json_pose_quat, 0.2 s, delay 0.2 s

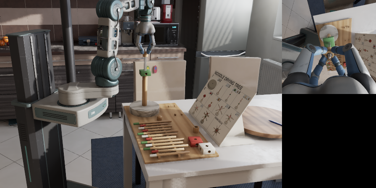R 270 393 1130, 1 0 -100, 93 -38 1, 25, tips 0 -20 157, 22 0 157, 0 23 157, -21 0 157. Base. Camera 816 -1087 1439, -34 88 -34, 93 36 1
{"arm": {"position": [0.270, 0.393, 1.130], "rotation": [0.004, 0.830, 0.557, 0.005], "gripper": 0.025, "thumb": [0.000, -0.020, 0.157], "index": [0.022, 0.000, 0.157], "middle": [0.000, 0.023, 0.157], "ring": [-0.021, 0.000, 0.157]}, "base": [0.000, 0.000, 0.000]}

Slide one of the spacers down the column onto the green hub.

{"arm": {"position": [0.271, 0.391, 1.068], "rotation": [-0.001, 0.831, 0.557, 0.002], "gripper": 0.009, "thumb": [0.000, -0.008, 0.151], "index": [0.003, 0.002, 0.147], "middle": [0.001, 0.003, 0.146], "ring": [-0.001, 0.002, 0.147]}}
